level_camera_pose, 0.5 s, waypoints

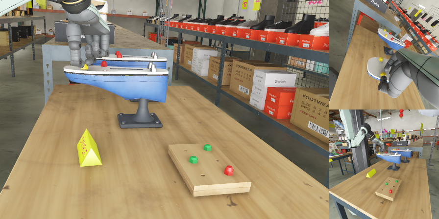R -196 134 777, 0 100 0, 27 0 96, 8, tips 22 37 129, 23 76 130, 8 52 89, -14 48 79. Base. Camera 297, 2 29 96, 100 -6 0
R451534444500600500527500596008t500500500i500500500m500500500r500500500 B500500500

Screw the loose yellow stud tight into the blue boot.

R451534444499600500521500598008m500500501
